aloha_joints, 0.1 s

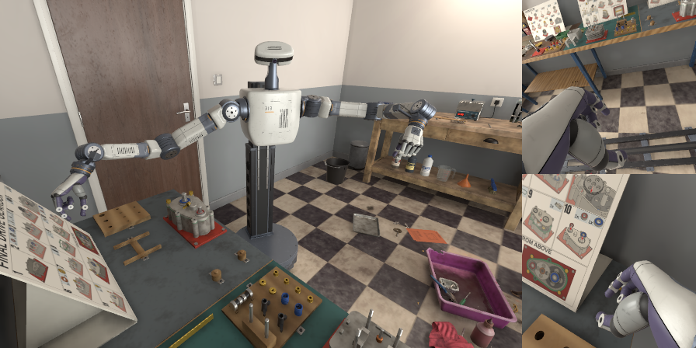R joints -1 62 43 56 60 -59 11, 412 -832 915, 39 16 -91, 54 -84 8, 14, tips 15 27 124, 15 67 125, 6 44 74, -10 41 66, -21 39 60. L joints 74 73 -63 85 116 -75 -24, 533 380 1025, -19 -24 -95, -77 64 -1, 41, tips 15 -8 124, 15 -85 126, 7 -44 74, -10 -40 66, -22 -39 60. Torso joints 668. Base. Camera 1262 -484 1379, -86 31 -41, 33 94 1
[1.289, 1.267, -1.096, 1.485, 2.025, -1.311, -0.421, 0.43, 0.015, -0.008, 0.124, 0.015, -0.085, 0.126, 0.007, -0.044, 0.074, -0.010, -0.040, 0.066, -0.022, -0.039, 0.060, -0.020, 1.077, 0.754, 0.986, 1.045, -1.030, 0.184, 0.14, 0.015, 0.027, 0.124, 0.015, 0.067, 0.125, 0.006, 0.044, 0.074, -0.010, 0.041, 0.066, -0.021, 0.039, 0.060, 0.668, 0.000, 0.000, 0.000]

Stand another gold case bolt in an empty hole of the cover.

[1.289, 1.266, -1.096, 1.484, 2.025, -1.312, -0.421, 0.43, 0.015, -0.009, 0.124, 0.015, -0.085, 0.126, 0.007, -0.044, 0.075, -0.010, -0.040, 0.066, -0.021, -0.039, 0.060, 0.094, 1.096, 0.687, 0.851, 0.945, -0.930, 0.408, 0.14, 0.015, 0.027, 0.124, 0.015, 0.068, 0.126, 0.006, 0.044, 0.074, -0.010, 0.041, 0.066, -0.021, 0.039, 0.059, 0.668, 0.000, 0.000, 0.000]
